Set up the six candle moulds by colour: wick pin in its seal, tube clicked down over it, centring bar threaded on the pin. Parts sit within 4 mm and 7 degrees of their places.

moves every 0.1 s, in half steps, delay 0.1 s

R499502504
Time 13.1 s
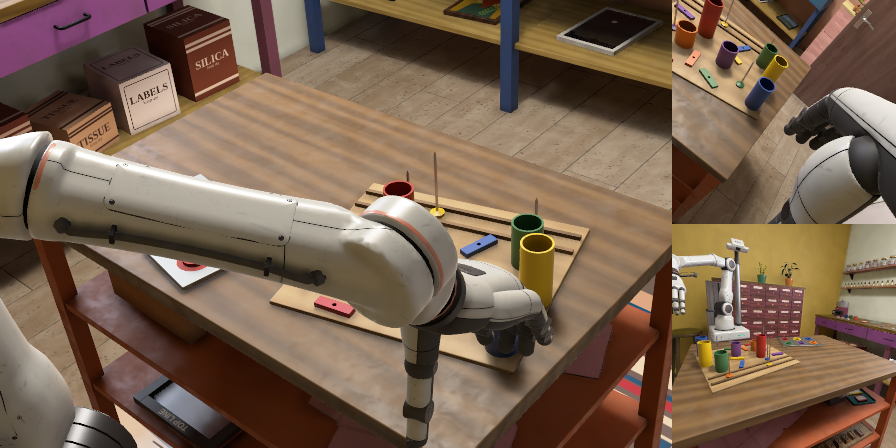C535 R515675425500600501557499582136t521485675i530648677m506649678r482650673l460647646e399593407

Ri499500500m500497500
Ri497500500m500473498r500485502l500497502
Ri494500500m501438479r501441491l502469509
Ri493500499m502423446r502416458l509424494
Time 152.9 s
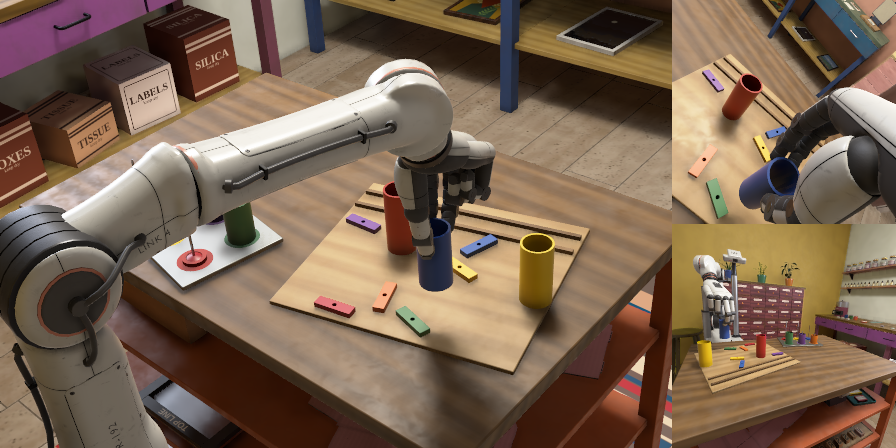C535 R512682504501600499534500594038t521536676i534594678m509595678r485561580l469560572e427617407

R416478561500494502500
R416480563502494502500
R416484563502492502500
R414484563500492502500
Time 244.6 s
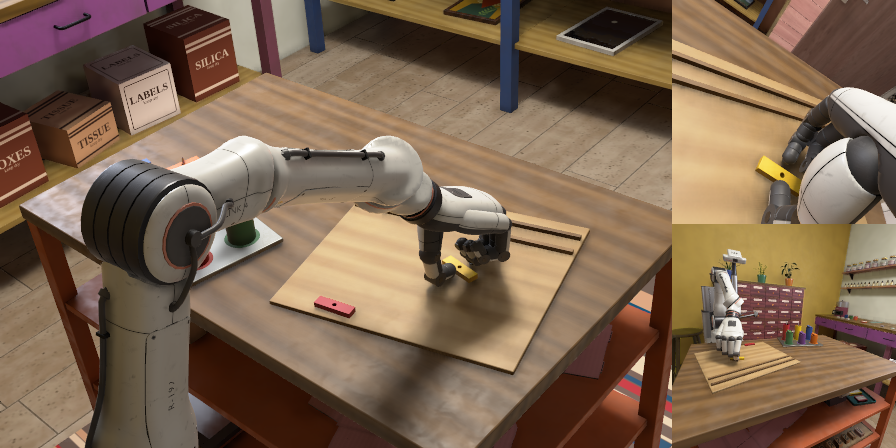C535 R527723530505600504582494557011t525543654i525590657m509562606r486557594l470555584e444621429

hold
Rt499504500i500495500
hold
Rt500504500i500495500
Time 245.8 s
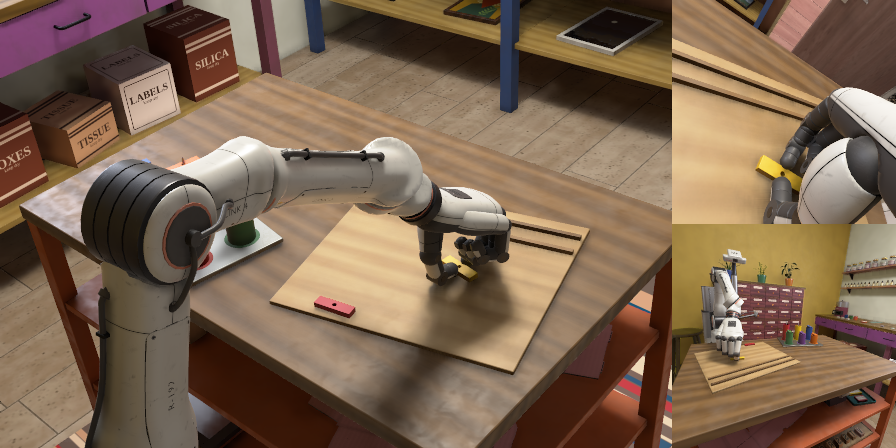C535 R527723530505600504582494557002t525548654i526582656m509561601r486557591l470556581e444621429

Rm500500495r500500496l501501497
Rm500500496r500501496l500501497
Rm500500496r500501496l500501497
Rm500500496r500501496l500501497
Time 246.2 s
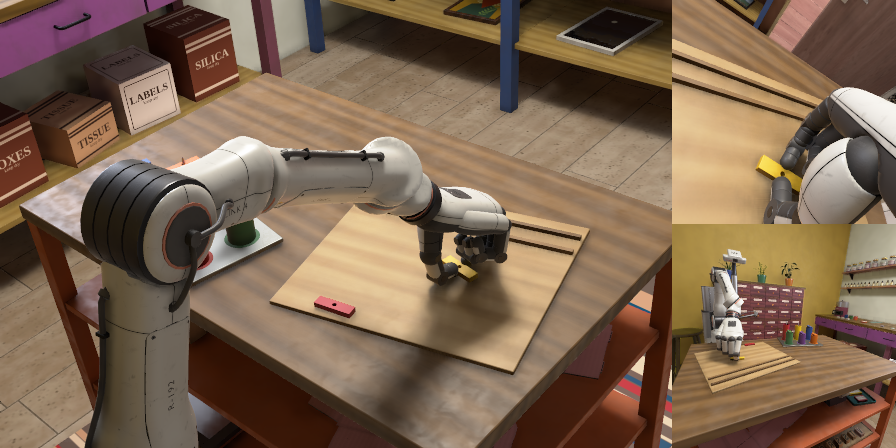C535 R527723530505600504582494557002t524548654i526582657m509561596r486557586l470557577e444621429

R501496504m500500496r500501496l500501497
R501484504t501509496m500501496r500501496l500501497
R495472505500498500500
R483466507500494500500m500502498r499502498l500501498
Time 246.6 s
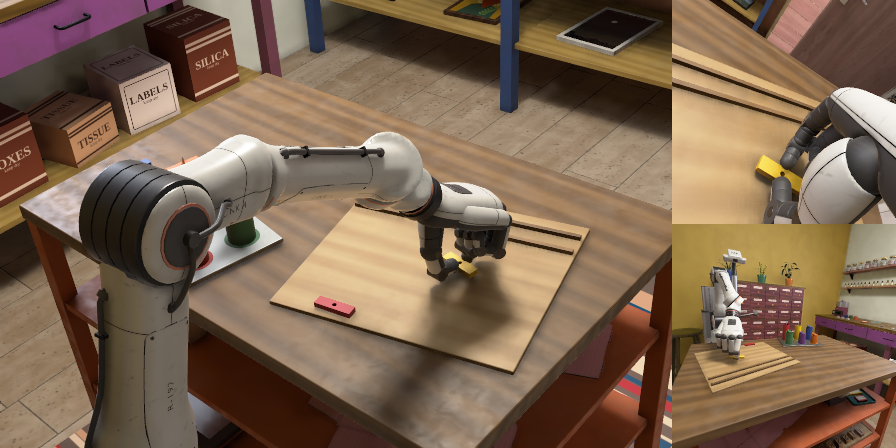C535 R527719530505600504581494558003t524548654i526582657m509562590r486558581l469559573e443620428

R462464515500486500500
R435464524500476500500
R416466530500468500500r500502499
R406468532500464500500
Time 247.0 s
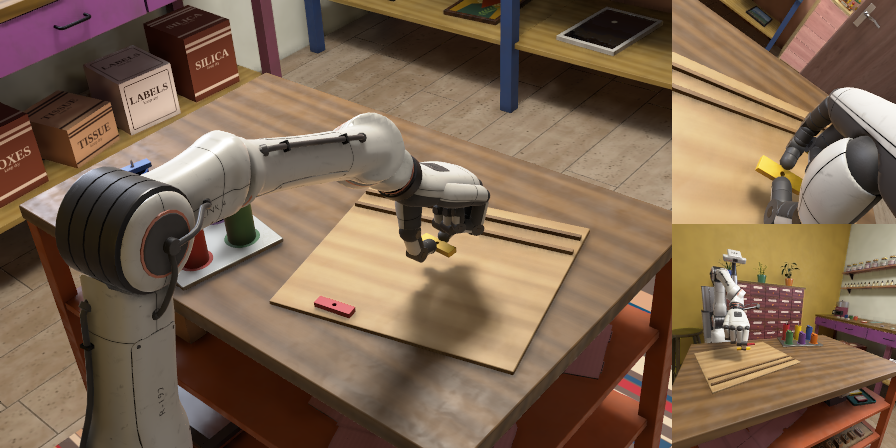C535 R514710534505600505570493571003t524548654i526582657m509564589r486560580l469560572e438619423

R404472532498462502500
R401474535498462502500
R401474537500462502500
R401478535501462504500
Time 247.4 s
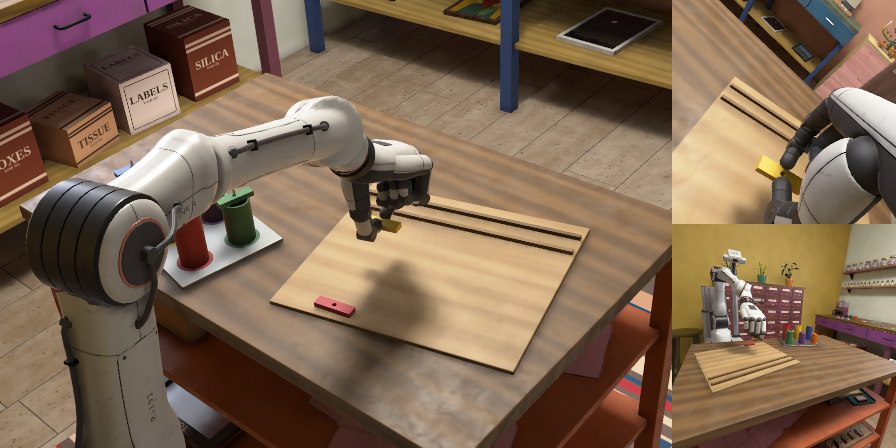C535 R495704540505600505551493586003t524548654i526582657m509564589r486561579l469560572e435618419

R403478535501462504500
R405480534501464504500
R403480535499464504500
R401478535499462504500
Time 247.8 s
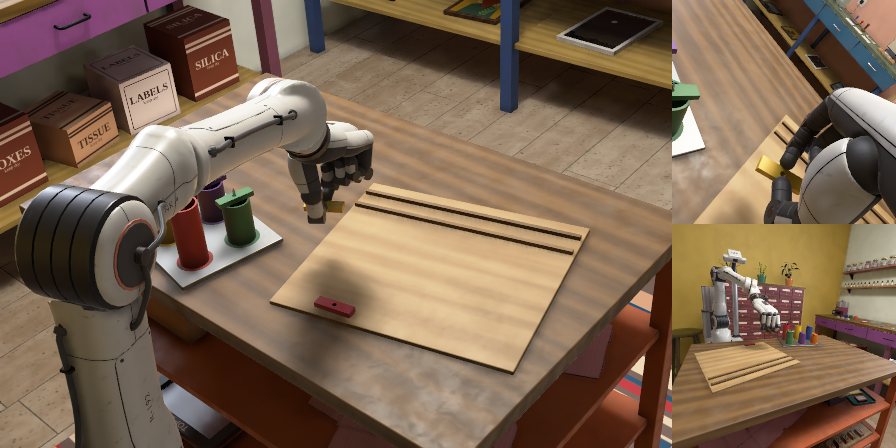C535 R472698548503600506522493597003t524548654i526582657m509564589r486561579l469560572e433618417

R401480535501462504500
R403480535501462504500
R403482535501462504500
R403480537501462504500
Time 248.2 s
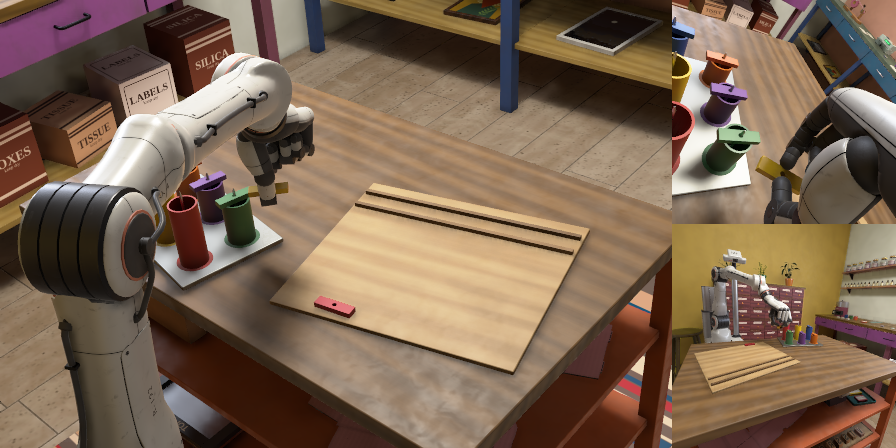C535 R453693554501600507497493600003t524548654i526582657m509564589r486561579l469560572e433618420

R405482534501464504500
R403482535501464504500
R401482535498462502500
R403482537498462502500
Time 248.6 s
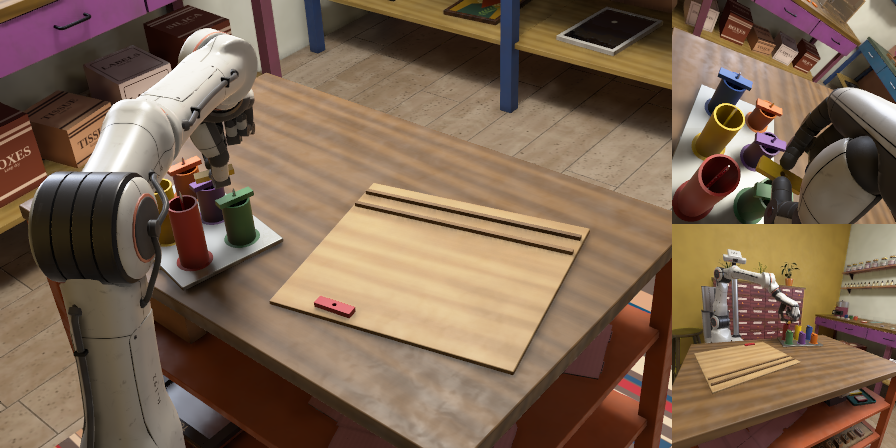C535 R429688562499600506466494594003t524548654i526582657m509564589r486561579l469560572e432619429

R409486535501464504500
R416490532501468504500
R433494525501476504500
R457500518501484504500
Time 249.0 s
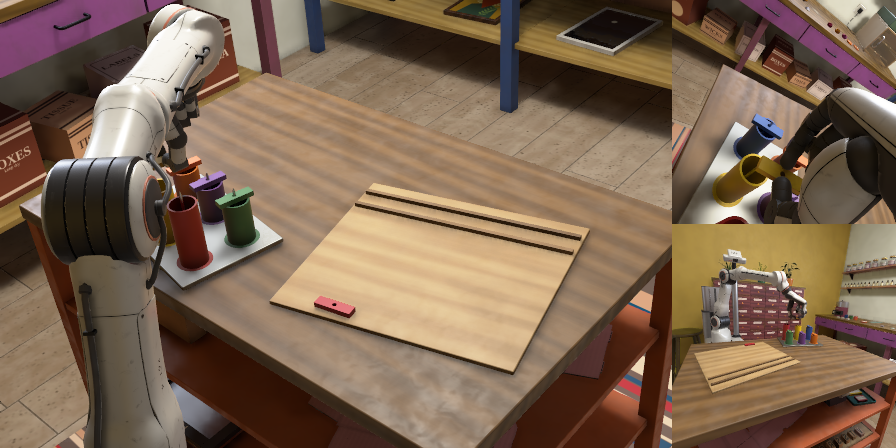C535 R412685567497600506446494584003t524548654i526582657m509564589r486561579l469560572e432621437

R478504510500492502500
R491504508
R497504505498500502500
hold
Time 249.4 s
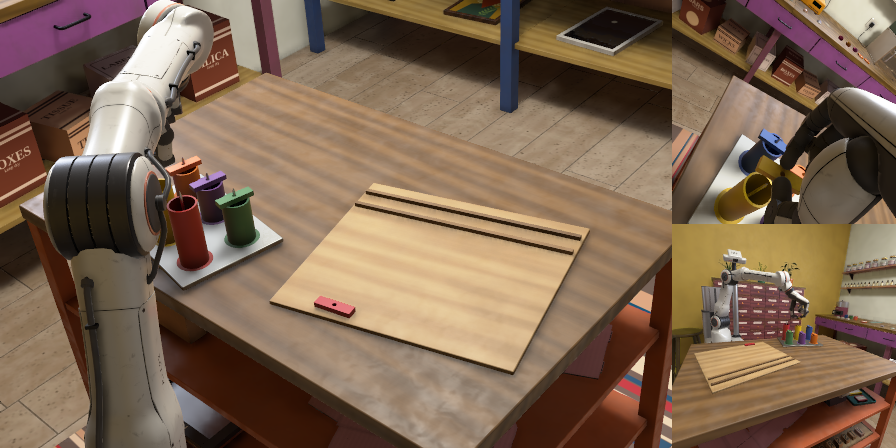C535 R407684568496600506442493581003t524548654i526582657m509564589r486561579l469560572e431623440

R501504504
R501510504
R500522502500502500500
R500530502500504500500
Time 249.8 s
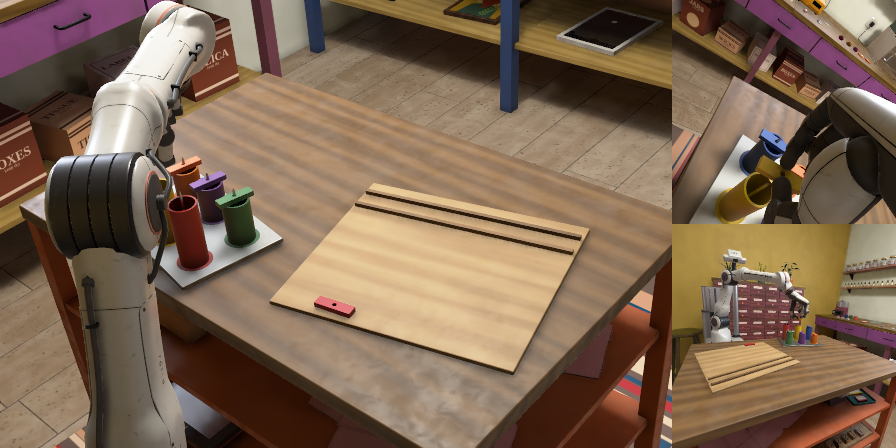C535 R408685569495600505442493581003t524548654i526582657m509564589r486561579l469560572e431623441

R501530504500504500500
R501526504
R500524502
R500526502
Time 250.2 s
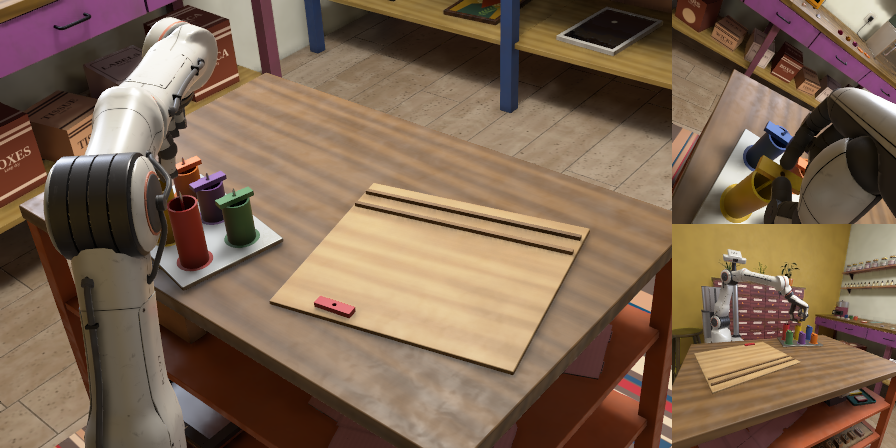C535 R408691568495600505444493582003t524548654i526582657m509564589r486561579l469560572e431623440

R500528502
R498526502
R498522502
R498516502
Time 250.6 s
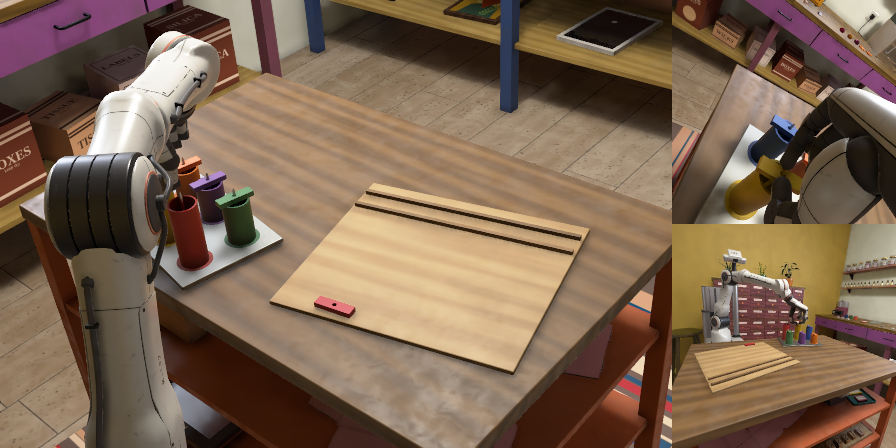C535 R408696568495600505444493582003t524548654i526582657m509564589r486561579l469560572e431623440

hold
hold
Rt501505498i501496498
Rt501500500i500499500
Rt500499500i500501500
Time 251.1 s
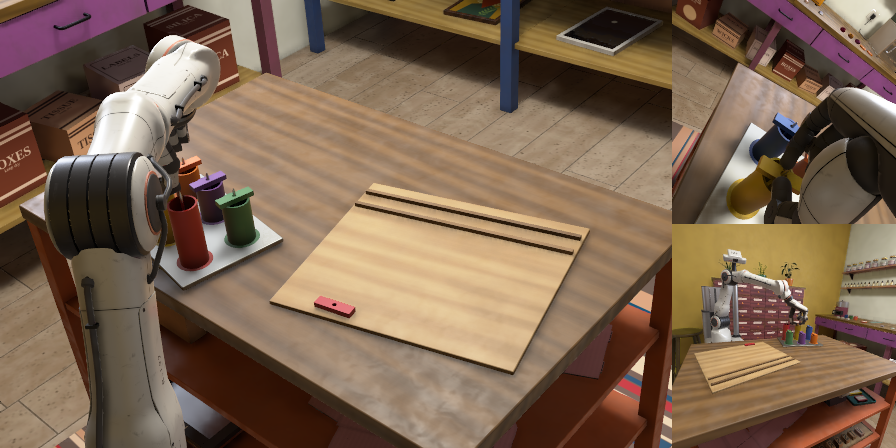C535 R408697568495600505444493582003t524548654i526582657m509564589r486561579l469560572e431623440

Rt500498500i500502500
Rt500497500i500503500
Rt500497500i500503500
Rt500495500i499507500m500499506r500498505l501498505
Rt500498500i499505499m500499508l500498504
